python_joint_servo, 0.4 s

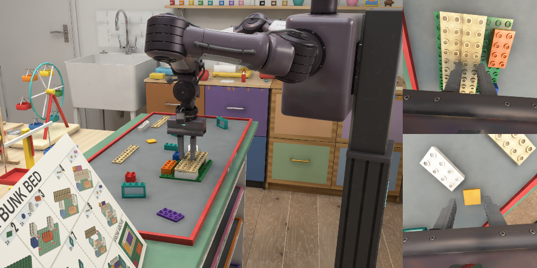R joints 97 22 -131 44 -66 32 -118, 644 -312 48, 0 1 -100, 81 -58 0, 45. L joints 105 41 -117 118 -70 2 88, 401 155 55, 0 0 -100, 98 22 0, 25. Torso joints 686. Base. Camera -184 1219 530, 43 -85 -32, -89 -45 0
right.servo_j([1.698, 0.382, -2.288, 0.761, -1.153, 0.560, -2.061])
right.gripper.move(0.045)
left.servo_j([1.825, 0.713, -2.037, 2.064, -1.218, 0.029, 1.531])
left.gripper.move(0.025)
torso.move(0.686)
base.move(0.000, 0.000, 0.000)

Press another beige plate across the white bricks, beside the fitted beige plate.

right.servo_j([1.696, 0.385, -2.286, 0.763, -1.150, 0.556, -2.059])
left.servo_j([1.835, 0.713, -2.048, 2.069, -1.205, 0.033, 1.533])
left.gripper.move(0.040)
torso.move(0.688)
